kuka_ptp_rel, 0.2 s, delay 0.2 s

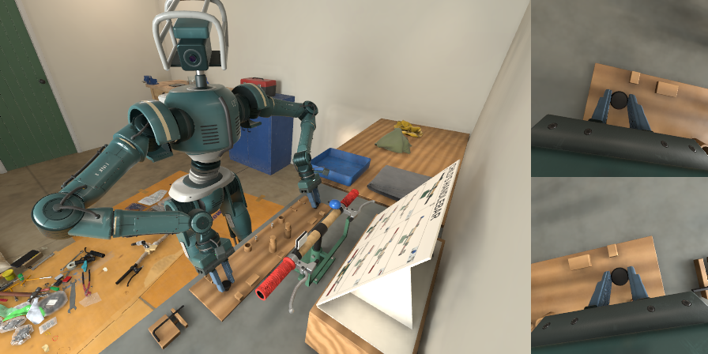R joints 50 66 -89 126 -150 64 75, 378 -255 29, 42 0 -91, 0 -100 0, 29. L joints 61 69 -101 126 -150 58 77, 380 276 29, 42 0 -91, 0 -100 0, 29. Torso joints 464. Base. Camera 769 -539 656, -56 67 -49, 77 64 0

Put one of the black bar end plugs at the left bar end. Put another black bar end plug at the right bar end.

R: PTP_REL {A1 2.00, A2 2.86, A3 2.17, A4 1.35, A5 6.06, A6 -1.46, A7 -2.25}
R: GRIP(0.0)
L: PTP_REL {A1 2.37, A2 3.21, A3 1.92, A4 1.35, A5 6.62, A6 -1.76, A7 -3.42}
L: GRIP(0.0)
